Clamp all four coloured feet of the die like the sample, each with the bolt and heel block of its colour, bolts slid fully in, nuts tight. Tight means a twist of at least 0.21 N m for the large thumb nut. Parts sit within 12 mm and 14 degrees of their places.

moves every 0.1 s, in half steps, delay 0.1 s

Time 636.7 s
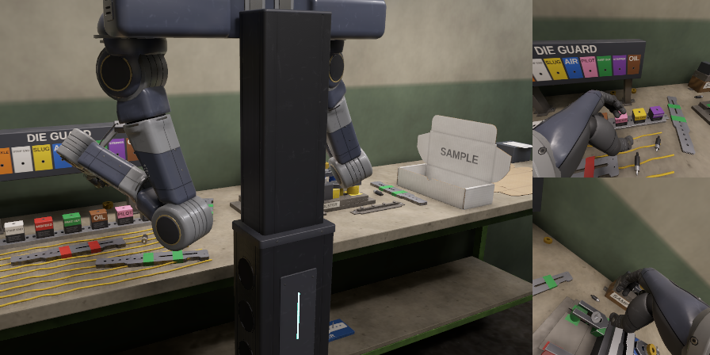C515 R500571624492599513449485585041t515519624i524575626m506575625r490540566l478539560e557579559 L410592552543578545559513420043t515483624i524424625m507424625r490460566l479461560e463585471

R499524497e507530516 L501524498e492542502
L501510498
hold
hold
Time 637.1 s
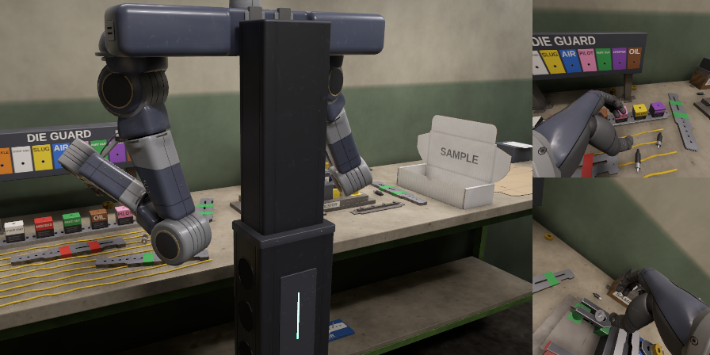C515 R500575624492599513449485585041t515519624i524575626m506575625r490540566l478539560e558586562 L410596552543578545559513420043t515483624i524424625m507424625r490460566l479461560e462593472

hold
hold
R472510500501492498500 L490522506501500498500t500499500i500501500
R440522499501482498500 L474542517500498496500t500494500i499503500m499502500r500499499l500500499
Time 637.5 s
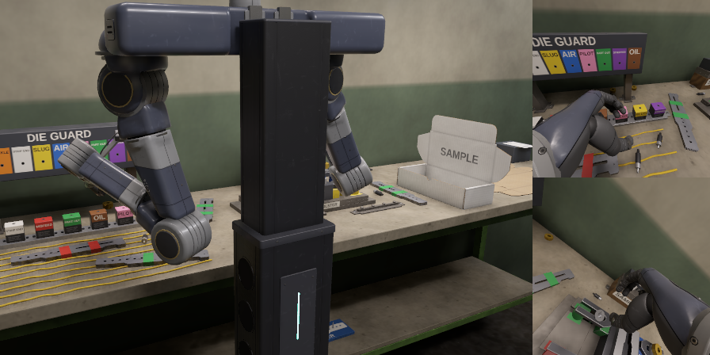C515 R500576624492599513449485585041t515519624i524575626m506575625r490540566l478539560e558585561 L410596552543578545559514420043t515483624i524424625m507424625r490460566l479461560e462593472

R414530500503476499500 L452536539502494489500t500499500i500501500m499500500r500499500l501500500
R402534500504472498500 L436520557504492481500m500501500
R396538499504470498500 L435512564506490478500r500500501
R395536501505470499500e477490535 L444512560507490476500
